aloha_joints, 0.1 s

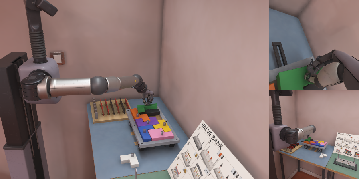R joints 91 -4 72 56 -95 -42 26, 581 189 123, 0 -3 -100, 75 66 -2, 6, tips 14 30 105, 20 49 106, 5 49 104, -8 36 47. Torso joints 815. Base. Camera 558 -1222 873, -3 91 -42, 100 4 1
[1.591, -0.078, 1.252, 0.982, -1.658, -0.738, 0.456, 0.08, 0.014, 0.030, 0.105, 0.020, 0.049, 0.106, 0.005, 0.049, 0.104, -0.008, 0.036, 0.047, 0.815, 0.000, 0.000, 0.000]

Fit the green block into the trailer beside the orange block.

[1.597, -0.073, 1.252, 0.986, -1.650, -0.743, 0.454, 0.00, 0.014, 0.044, 0.100, 0.018, 0.042, 0.103, 0.005, 0.043, 0.101, -0.008, 0.036, 0.047, 0.815, 0.000, 0.000, 0.000]
